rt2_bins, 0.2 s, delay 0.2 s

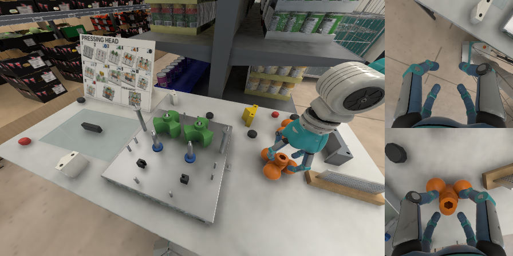R 304 -309 892, -1 1 -100, -100 8 1, 54, tips 0 -33 123, 34 0 123, 0 33 123, -33 0 123. L 271 421 1014, 1 0 -100, 67 -74 1, 54, tips 0 34 123, 33 0 123, 0 -34 123, -33 0 123. Base. Head -10 46. Camera 155 -14 1216, 68 -12 -72, -18 -98 0

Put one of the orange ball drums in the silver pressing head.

0 129 128 127 128 128 128 147 128 128 128 128 128 128 128 128 128 128 128 128 128 128 128 128 128 128 146 128 128 128 128 128 128 128 128 128 128 128 128 128 128 128 128 128
